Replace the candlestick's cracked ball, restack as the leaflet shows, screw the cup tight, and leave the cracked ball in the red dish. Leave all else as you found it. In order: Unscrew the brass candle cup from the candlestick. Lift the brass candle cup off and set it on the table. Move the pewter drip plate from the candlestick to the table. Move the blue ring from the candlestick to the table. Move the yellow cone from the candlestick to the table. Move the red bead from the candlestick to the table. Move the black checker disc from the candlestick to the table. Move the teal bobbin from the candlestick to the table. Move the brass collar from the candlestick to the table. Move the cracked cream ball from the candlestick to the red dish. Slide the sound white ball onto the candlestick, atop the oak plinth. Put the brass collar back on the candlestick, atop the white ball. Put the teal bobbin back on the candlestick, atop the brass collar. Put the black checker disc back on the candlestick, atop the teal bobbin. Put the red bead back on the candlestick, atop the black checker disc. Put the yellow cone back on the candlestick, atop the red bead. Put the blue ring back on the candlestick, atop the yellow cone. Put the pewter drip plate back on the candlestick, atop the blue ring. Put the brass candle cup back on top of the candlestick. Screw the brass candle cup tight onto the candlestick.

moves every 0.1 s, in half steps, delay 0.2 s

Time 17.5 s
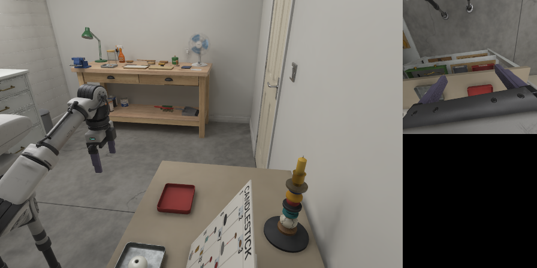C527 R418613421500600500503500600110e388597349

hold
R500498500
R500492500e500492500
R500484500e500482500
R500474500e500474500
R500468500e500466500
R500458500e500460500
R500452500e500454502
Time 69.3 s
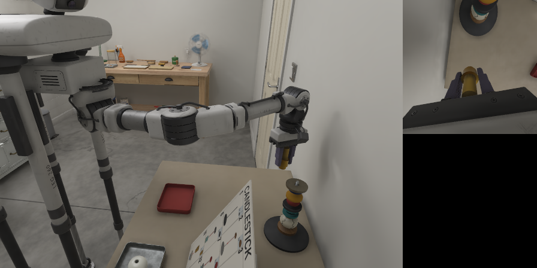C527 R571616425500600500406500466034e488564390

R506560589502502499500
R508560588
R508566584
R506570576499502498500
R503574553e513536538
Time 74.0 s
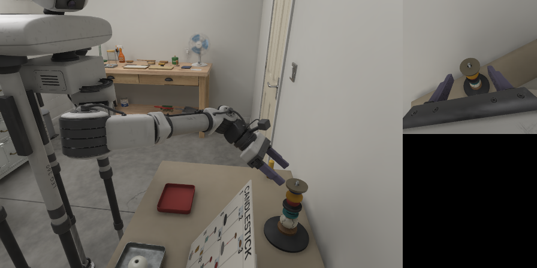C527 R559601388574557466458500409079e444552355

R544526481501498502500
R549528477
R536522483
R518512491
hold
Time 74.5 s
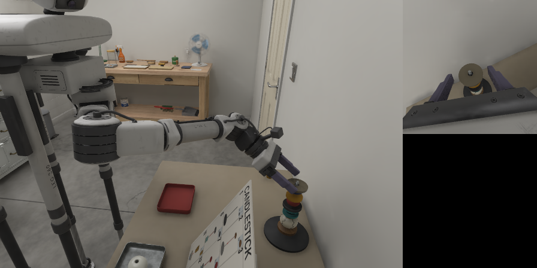C527 R567606384574558467459500409079e448556356

hold
R500500500500500500460
R500500500500500500460
R500500500500500500460
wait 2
R500500500500500500460
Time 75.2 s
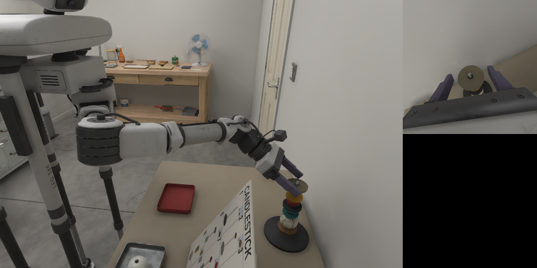C527 R569606384574558467459500409074e450557356

R500500500500500500490
R500500500500500500490
R500500500500500500490
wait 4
R500484500
R500466500
R500454500
R500456500
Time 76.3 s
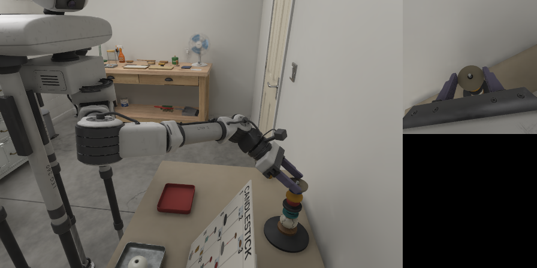C527 R569605384574558467459500409058e449557356

R500472500
hold
hold
hold
R504496525499498498500e511490508
R510492553499494498500
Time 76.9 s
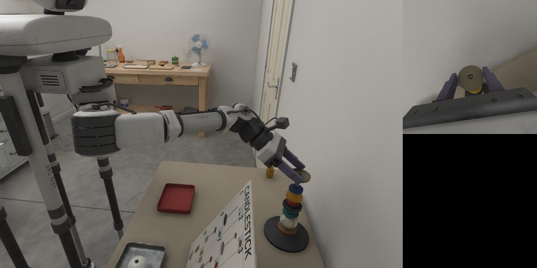C527 R569598384574558467459500409058e448552357

R517488584500488500500
R519490601500486500500
R520500611500484500500
R521516613500484500500
R520544598500486500500
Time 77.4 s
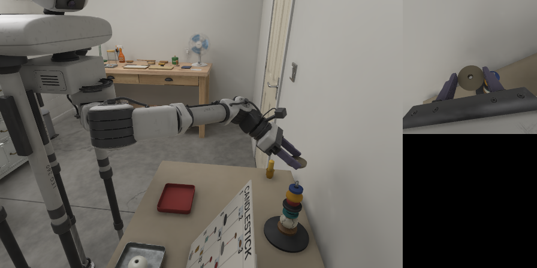C527 R572596401577558473466500406058e455551361

R515572580500488500500e551536528
R509594556500492500500
R505604536500494500500
R504610520
R502614512
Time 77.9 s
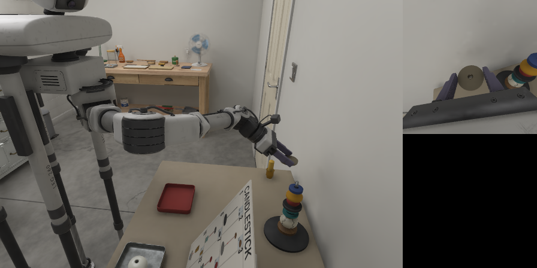C527 R576612422579558480476500403058e469558368

R501614511500498500500
R500612509
R499602507
R498590505
R500566500
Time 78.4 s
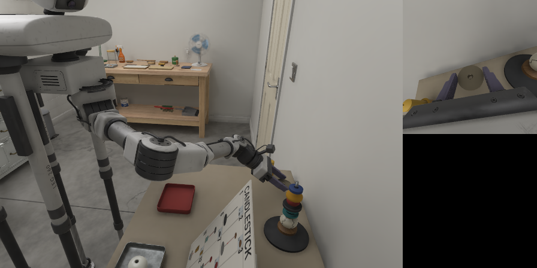C527 R577640425580558482478500403058e473577371

R500544500500500500517
R500520500
R498506501
hold
hold
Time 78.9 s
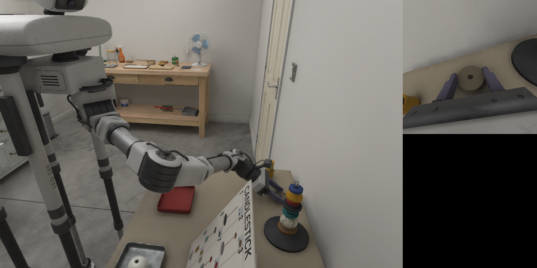C527 R577653425580558482478500403065e474587373

hold
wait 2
R494478501
R486452503500500500483e494466489
R477424494e484446479
R469410480500504500500e473438471
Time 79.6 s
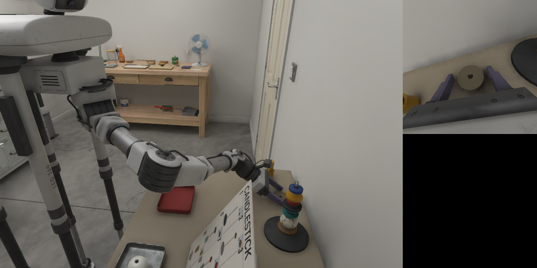C527 R576653425579558482478500403075e474586372

R462406461500508500500
R459408452500510500500
R459412444500510500500
R460412442500510500500
R464416435500510500500
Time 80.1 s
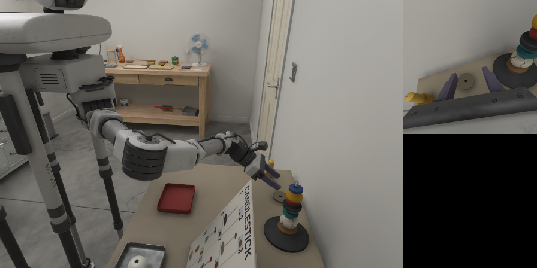C527 R568630419579558479474500404058e467571365

R468420426500512500500e436440473
R476430416500512500500e437444479
R483442412500512500500
R492460421500512500500
R498478436500510500500
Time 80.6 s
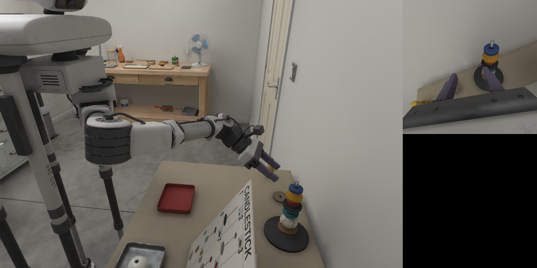C527 R559610402577558471465500406058e451557357

R503492462
hold
hold
R500500500
hold
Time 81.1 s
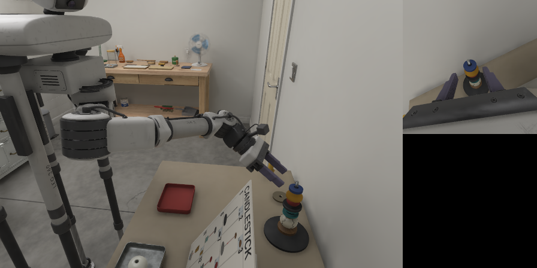C527 R558604389575558467459500409058e444553355

R511504494
R529514487
R545522478
R550524476
R540520481
R520510492
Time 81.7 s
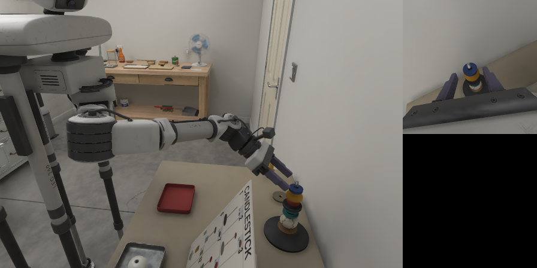C527 R563607386575557467459500409058e447555356

hold
hold
R499500498500500500460
R499500498500500500460
R500500500500500500460
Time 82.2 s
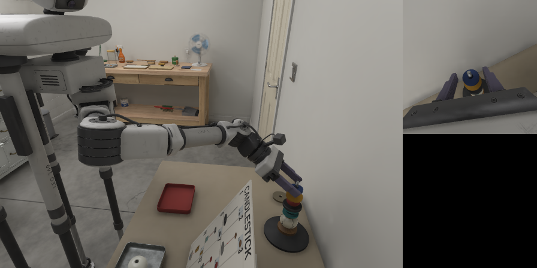C527 R569609384575557467459500409058e450558357

hold
hold
R500500500500500500460
R500500500500500500490
R500500500500500500490
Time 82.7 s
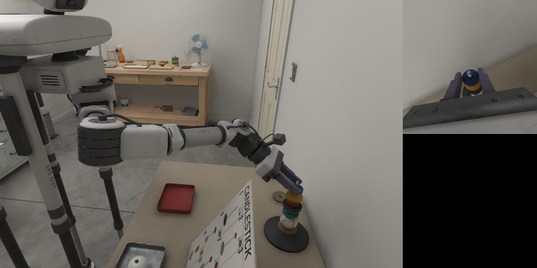C527 R569609384575557467459500409037e450558357

R500500500500500500490
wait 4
R500476500
R500454500
R498440501
R498446501
R500464500
hold
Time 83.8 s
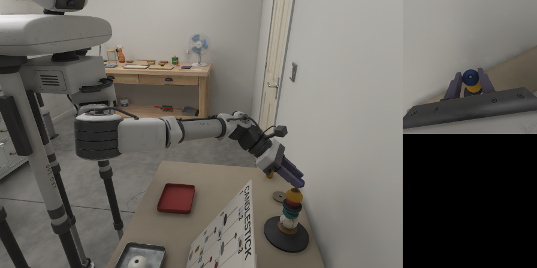C527 R569602384575557467459500409037e449554357

hold
hold
R483500516
R463502533e485486497
R439510548
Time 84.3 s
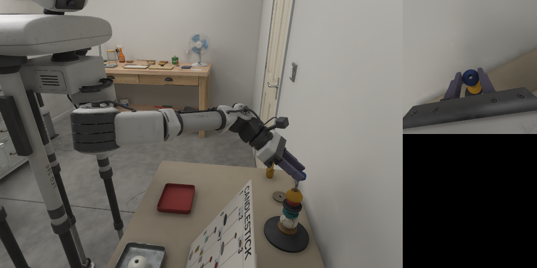C527 R568597384575557467459500409037e448551357

R424524553
R422550550
R427572538
R441592522
R453600509
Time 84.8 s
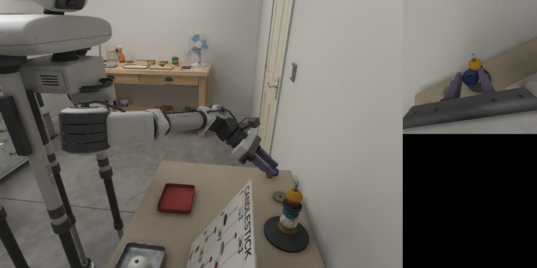C527 R552604396575557467459500409037e444551356

R462606500
R466608495
R469610493
R472608494
R480600497
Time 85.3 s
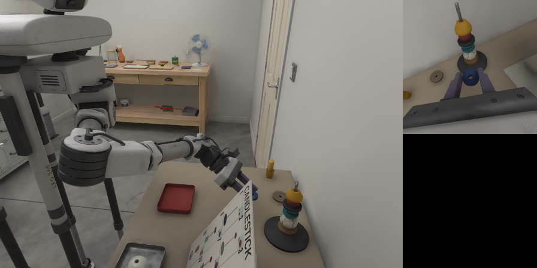C527 R541630397575558467459500409037e441565352

R490590498
R497566499
R500544500500500500517
R498520501
hold
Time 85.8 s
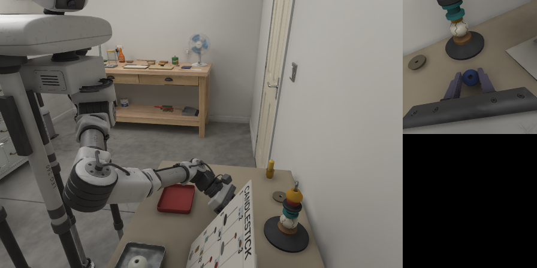C527 R538651396575557467459500409037e441581352

hold
hold
hold
R495480503
R491458505501500502512
R499432503
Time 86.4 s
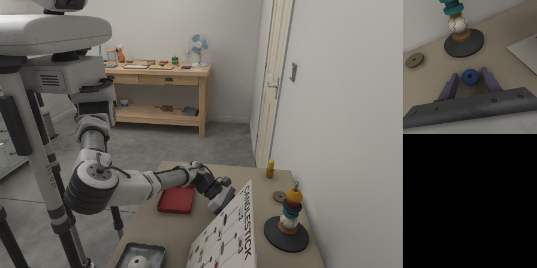C527 R537653397575558467459501409054e441583352

R512418498
R533414489
R549418481
R558420476
R559420478
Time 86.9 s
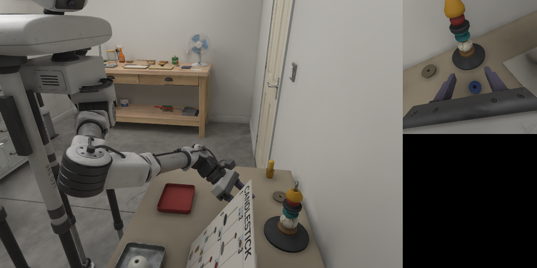C527 R540635396574558467459500409066e440572351

R559420478
R556424477
R547436482
R534454487
R517474493
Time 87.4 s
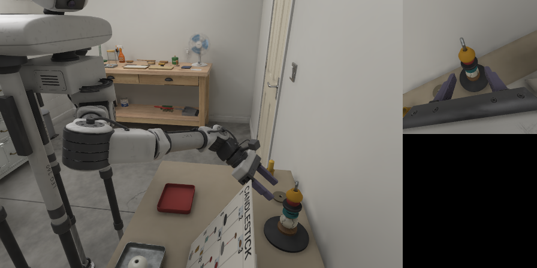C527 R555615390574558467459500409066e444558354

R505490497
hold
hold
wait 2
R499502498
hold
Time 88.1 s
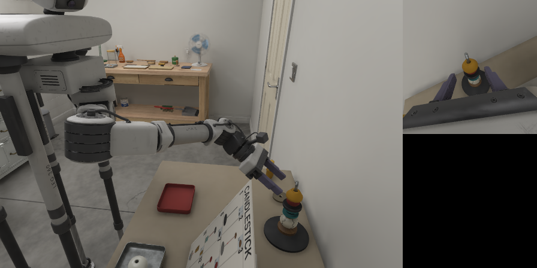C527 R558610389574558467459500409066e445555355

R500502500
hold
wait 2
R519510490
R540518481
R550524476e530516509
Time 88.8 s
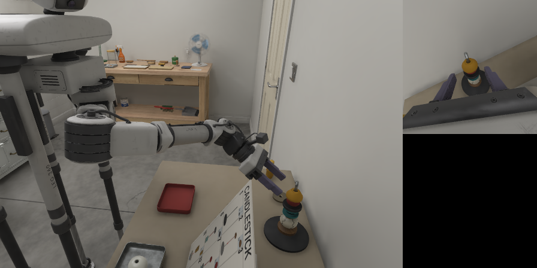C527 R558611389574558467459500409066e445555355

R548522479e528514510
R529514487e516512505
Re505506502
hold
R500500500499500498460
